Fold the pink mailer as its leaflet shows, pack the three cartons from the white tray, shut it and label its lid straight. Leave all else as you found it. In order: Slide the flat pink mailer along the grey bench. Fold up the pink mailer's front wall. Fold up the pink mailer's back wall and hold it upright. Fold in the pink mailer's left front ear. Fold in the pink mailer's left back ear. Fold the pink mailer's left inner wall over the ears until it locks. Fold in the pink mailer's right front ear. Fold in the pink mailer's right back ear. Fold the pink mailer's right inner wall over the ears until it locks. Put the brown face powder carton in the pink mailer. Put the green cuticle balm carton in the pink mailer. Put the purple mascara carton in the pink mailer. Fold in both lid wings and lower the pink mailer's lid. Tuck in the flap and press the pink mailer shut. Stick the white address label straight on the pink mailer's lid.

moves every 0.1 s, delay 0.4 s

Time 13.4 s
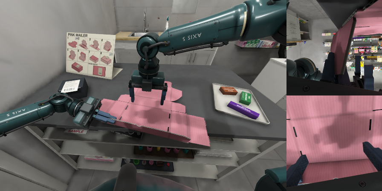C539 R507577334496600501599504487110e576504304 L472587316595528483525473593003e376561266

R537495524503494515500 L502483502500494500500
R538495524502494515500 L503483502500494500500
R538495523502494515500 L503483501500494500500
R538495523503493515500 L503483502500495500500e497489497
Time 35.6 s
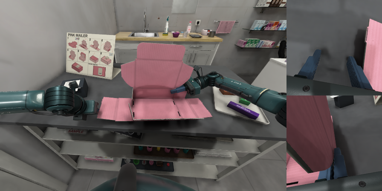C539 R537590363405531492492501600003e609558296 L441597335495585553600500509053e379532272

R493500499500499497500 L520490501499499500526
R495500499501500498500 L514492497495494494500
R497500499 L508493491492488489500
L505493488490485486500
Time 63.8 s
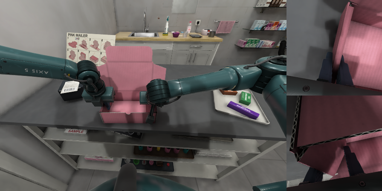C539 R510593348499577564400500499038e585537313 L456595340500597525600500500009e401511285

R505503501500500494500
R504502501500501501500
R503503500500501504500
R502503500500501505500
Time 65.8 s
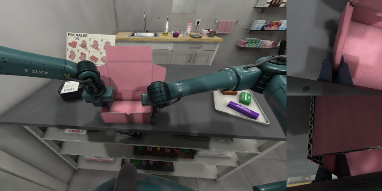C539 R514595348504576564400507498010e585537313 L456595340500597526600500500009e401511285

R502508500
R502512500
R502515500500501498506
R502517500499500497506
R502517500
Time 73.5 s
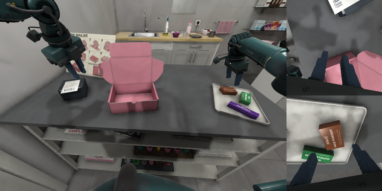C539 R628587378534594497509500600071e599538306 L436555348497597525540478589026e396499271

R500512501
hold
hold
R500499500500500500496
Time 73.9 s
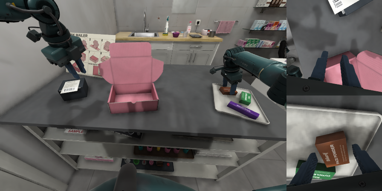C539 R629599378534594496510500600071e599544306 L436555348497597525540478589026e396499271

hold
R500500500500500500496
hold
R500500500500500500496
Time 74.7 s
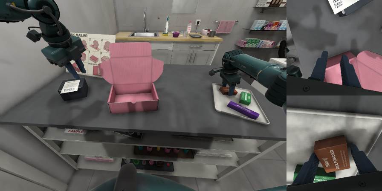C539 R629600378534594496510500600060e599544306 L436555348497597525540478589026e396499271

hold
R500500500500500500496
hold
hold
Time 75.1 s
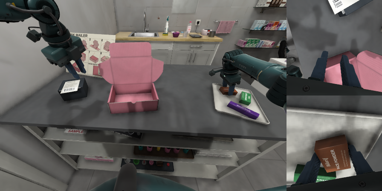C539 R629600378534594496510500600052e599544306 L436555348497597525540478589026e396499271

hold
R500474500
R498448500
R487443498501497500500
R473454495500493500500
R459473492500489500500
R446489491500486500500
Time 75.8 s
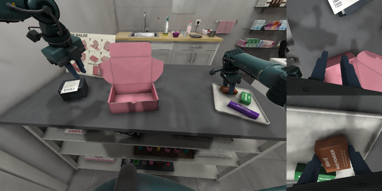C539 R629593378534594497510500600052e599539305 L436555348497597525540478589026e396499271

R440497490499485500500
R438498490499485500500
R438499490500484500500
R438499490500484500500e492495506
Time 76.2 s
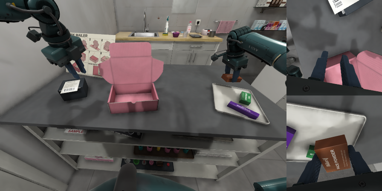C539 R615576376534594502497499600052e605534300 L436555348497597525540478589026e396499271

R438499490499484501500e488493508
R437499490499484501500 L500500500
R438499490500484500500
R438498490500484500500
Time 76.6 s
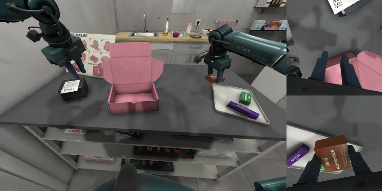C539 R589576372534594510474500597052e604532301 L436555348497597525540478589026e396499271

R438498491500482501500
R438499492500480501500
R438500492500477500500
R437499493500476500500
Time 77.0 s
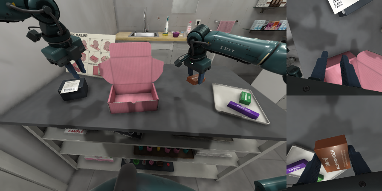C539 R562575368531594517452500587052e596530306 L436555348497597525540478589026e397499271

R437499493500475500500
R437500493500475500500
R437500493500475500500
R437500493500475501500
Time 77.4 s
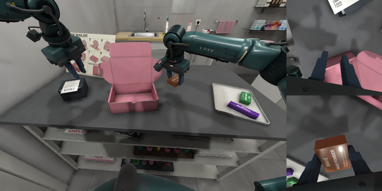C539 R534574364523594525426500568052e583529312 L436555348497597525540478589026e396499271

R437500493500475501500
R437500492500475500500
R436499492500475500500
R441499492500476501500
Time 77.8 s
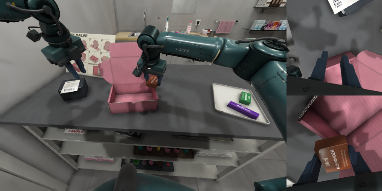C539 R506574361513594532407501536052e567529317 L436555348497597525540478589026e397499271

R464499495501485501500
R488500499
hold
hold
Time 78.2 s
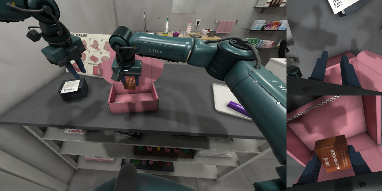C539 R479574358500594534400501499052e548529317 L436555348497597525540478589026e397499271

hold
hold
R503519500
R505539500
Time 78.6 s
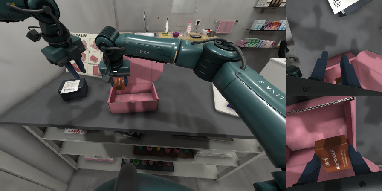C539 R473574358496594534401500490052e546529317 L436555348497597525540478589026e396499271

R504548500
R502545500
R500538500
R500528500500500500511
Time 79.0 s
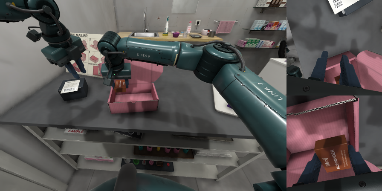C539 R474583357496594534400500490052e548533318 L436555348497597525540478589026e396499271

R500515500
hold
hold
hold
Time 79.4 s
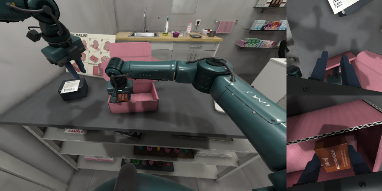C539 R474599357497594534400500490052e548542319 L436555348497597525540478589026e396499271

hold
R500483499
R500467497
R500460497
R502461497500500500496
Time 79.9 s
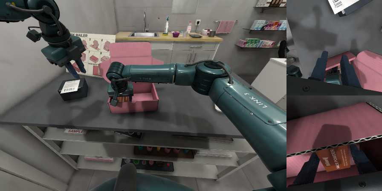C539 R474600357496594534400500490063e548542319 L436555348497597525540478589026e396499271

R512461501500502500500
R525464504500503500500
R543478505499506500496
R556494504500508499500
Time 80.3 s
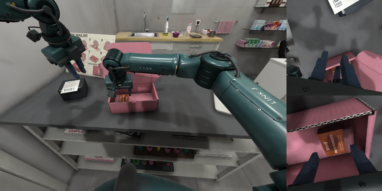C539 R474585356496594534400500490062e549534318 L436555348497597525540478589026e397499271

R562502503500508499500
R562502502500508500500
R562502502500509500500
R562502502500509500500
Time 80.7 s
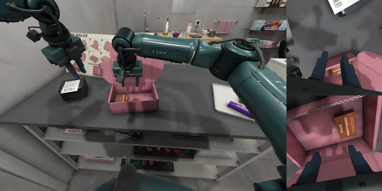C539 R491575358499594535400500498055e563529317 L436555348497597525540478589026e396499271

R561502502499508500500
R561502502499508500500
R562502502500508499500
R562502502500509499500e537502474
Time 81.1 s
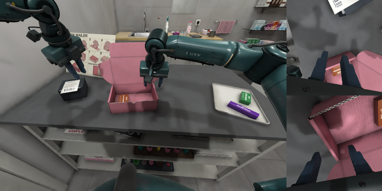C539 R519576359503594535401500511055e586531312 L436555348497597525540478589026e396499271

R562502502500509500500
R561501502500508500500
R561502502500508499500
R561502502500509499500
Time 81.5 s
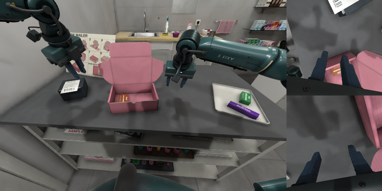C539 R546577359508594533403500523055e604533301 L436555348497597525540478589026e396499271

R562502502500509500500
R562502502500508500500
R562502502500508500500
R561502502500509500500
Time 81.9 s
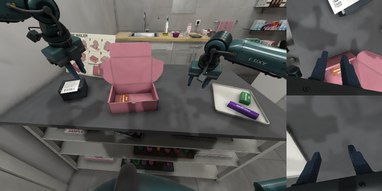C539 R573578360512594532406500535055e617537288 L436555348497597525540478589026e396499271

R561501502500509500500
R561501502500508500500
R561502502500508500500e505498488
R561502502500509499500e503497493
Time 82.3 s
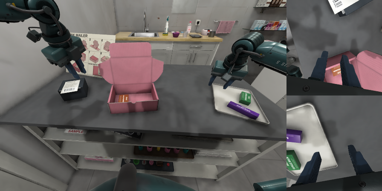C539 R600579360516594530412499547055e624540278 L436555348497597525540478589026e396499271

R561501502500509499500
R557502501500508500500
R535501501
R512500501
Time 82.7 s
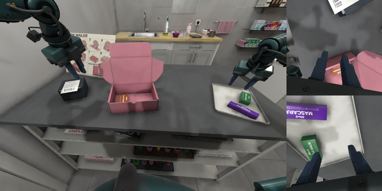C539 R627579361519594528418500558055e627539272 L436555348497597525540478589026e396499271

hold
R499500500
hold
hold
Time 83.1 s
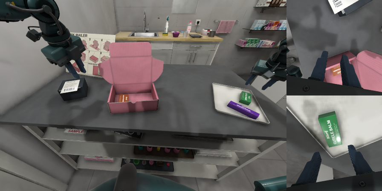C539 R643579361521594526423499564055e627540273 L436554348497597525540478589026e396499271

R499518499
R498535499
R499538499
R499533499
R499527499
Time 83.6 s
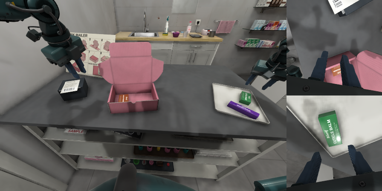C539 R643580361521594527423500563055e627540272 L436554348497597525540478589026e397499271

R500521500
R500512500
hold
hold
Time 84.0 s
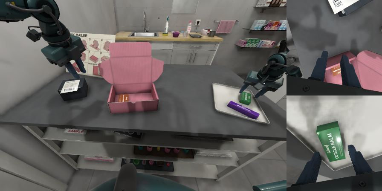C539 R642596360522594526423500563055e628543271 L436554348497597525540478589026e397499271

R500500500500500500496
hold
R500500500500500500496
hold
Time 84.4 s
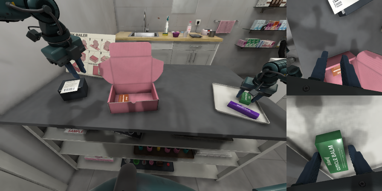C539 R642600360521594527423500563055e628544271 L436554348497597525540478589026e397499271

R500500500500500500496
hold
R500500500500500500496
hold
